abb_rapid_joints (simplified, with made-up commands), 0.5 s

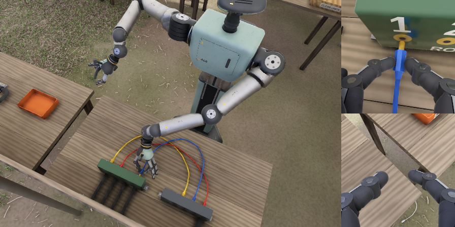R joints 104 118 -114 132 -48 -43 -150, 399 -583 1097, 58 -41 -71, -57 -82 1, 25, tips 0 -22 145, 23 102 129, 0 21 147, -23 101 131. L joints 60 -17 -91 36 -40 -60 -146, 671 -104 899, 64 22 -74, 16 -98 -15, 9, tips 0 17 144, 23 -78 145, 0 -11 146, -23 -77 146. Torso joints 881. Base. Camera 941 143 2148, -46 -20 -86, -49 87 6
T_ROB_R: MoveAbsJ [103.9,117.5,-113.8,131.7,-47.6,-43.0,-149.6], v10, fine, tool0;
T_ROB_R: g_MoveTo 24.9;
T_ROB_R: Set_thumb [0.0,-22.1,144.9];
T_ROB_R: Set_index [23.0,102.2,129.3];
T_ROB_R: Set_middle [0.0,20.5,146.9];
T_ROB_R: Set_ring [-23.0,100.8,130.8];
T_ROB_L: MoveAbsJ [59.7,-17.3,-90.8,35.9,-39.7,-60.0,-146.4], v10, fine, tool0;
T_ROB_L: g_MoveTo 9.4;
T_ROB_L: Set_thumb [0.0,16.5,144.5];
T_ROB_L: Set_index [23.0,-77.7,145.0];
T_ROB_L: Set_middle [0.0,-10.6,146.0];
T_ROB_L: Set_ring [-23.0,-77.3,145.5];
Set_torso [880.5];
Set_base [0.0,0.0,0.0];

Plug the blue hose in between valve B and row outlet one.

T_ROB_R: MoveAbsJ [103.9,117.4,-113.8,131.6,-47.6,-43.1,-149.4], v10, fine, tool0;
T_ROB_R: g_MoveTo 24.7;
T_ROB_R: Set_thumb [0.0,-22.0,144.9];
T_ROB_R: Set_index [23.0,102.5,129.4];
T_ROB_R: Set_middle [0.0,20.4,147.0];
T_ROB_R: Set_ring [-23.0,103.8,127.8];
T_ROB_L: MoveAbsJ [60.2,-19.0,-91.1,31.5,-37.7,-57.4,-148.8], v40, fine, tool0;
T_ROB_L: g_MoveTo 0.4;
T_ROB_L: Set_thumb [0.0,5.1,140.2];
T_ROB_L: Set_index [23.0,-77.8,144.9];
T_ROB_L: Set_middle [0.0,5.7,138.8];
T_ROB_L: Set_ring [-23.0,-77.2,145.6];
Set_base [-0.1,0.0,0.0];
